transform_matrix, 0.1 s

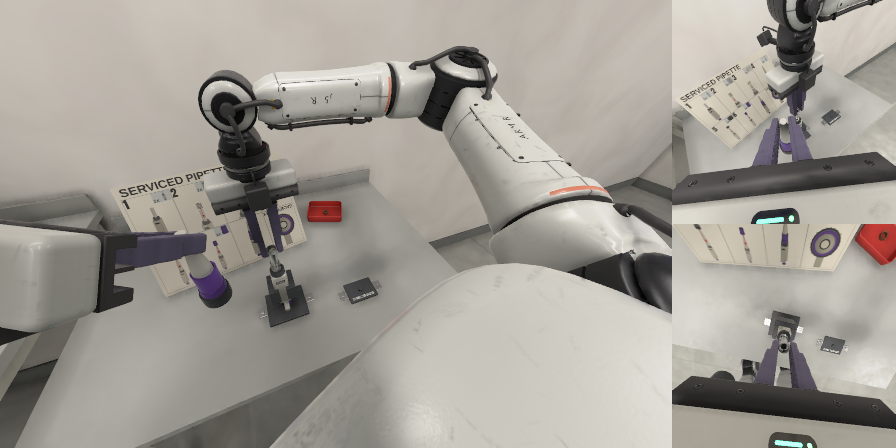R 444 -172 225, 0 0 -100, -29 -96 0, 20. L 400 -54 352, 47 -60 -65, -78 -62 0, 17. Base. Head -43 41. Camera 132 -58 551, 55 -52 -66, -68 -73 0
right matrix: 0.957 -0.292 0.000 0.444 -0.292 -0.957 -0.001 -0.172 0.000 0.001 -1.000 0.225; gripper: 0.020
left matrix: 0.405 -0.782 0.474 0.400 -0.503 -0.623 -0.599 -0.054 0.764 0.004 -0.646 0.352; gripper: 0.017
base: 0.000 0.000 0.000
head: -0.752 0.716

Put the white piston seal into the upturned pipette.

right matrix: 0.957 -0.292 0.001 0.444 -0.292 -0.957 -0.001 -0.172 0.001 0.000 -1.000 0.218; gripper: 0.016
left matrix: 0.405 -0.782 0.474 0.400 -0.503 -0.623 -0.599 -0.054 0.764 0.004 -0.645 0.353; gripper: 0.000
head: -0.750 0.716
